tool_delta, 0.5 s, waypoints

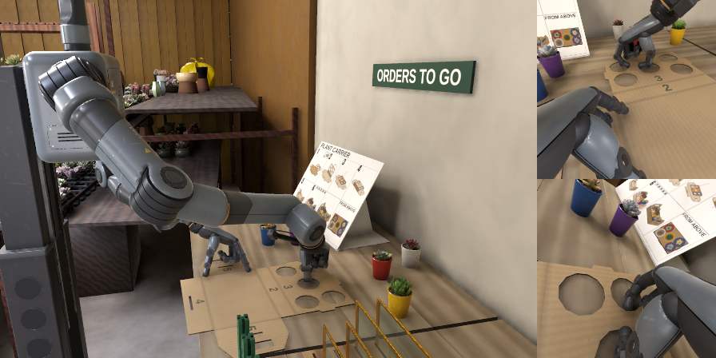R 108 538 973, -1 100 2, 38 -1 93, 11, tips 16 26 108, 25 63 110, 6 44 64, -13 42 58. L -119 527 992, 11 85 -52, -95 -6 -31, 68, tips 17 11 123, 29 -104 124, 6 -44 75, -13 -40 67. Base. Camera 540, 0 26 96, 100 1 0

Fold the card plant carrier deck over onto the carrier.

R501500487493492500489t504515493i499484491m500500500r500500500 L493499511500500500501t500500500i500500500m500500500r500500500
